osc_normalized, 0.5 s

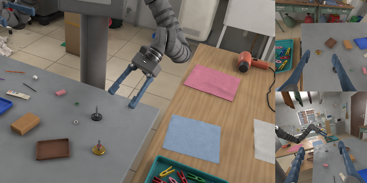R 343 -238 1086, 42 91 -7, 91 -42 -3, 124. L 609 207 965, 59 -48 -65, -63 -78 1, 82. Camera 1353 231 1539, -81 3 -59, -6 99 12

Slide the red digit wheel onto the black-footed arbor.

[0.000, 0.000, 0.000, 0.000, 0.000, 0.000, -1.00, 0.390, -0.267, -0.358, 0.175, 0.358, 0.362, 0.26]
